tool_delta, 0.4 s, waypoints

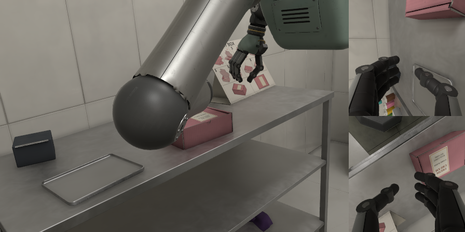R 223 227 1142, -29 96 4, -92 -27 -27, 30, tips 0 -25 145, 23 23 147, 0 23 146, -23 23 147. L -108 271 916, -50 55 67, 32 84 -44, 30, tips 0 24 145, 23 -23 146, 0 -23 147, -23 -23 147. Base. Camera 1214, -3 29 96, 99 10 0

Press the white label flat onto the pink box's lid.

done
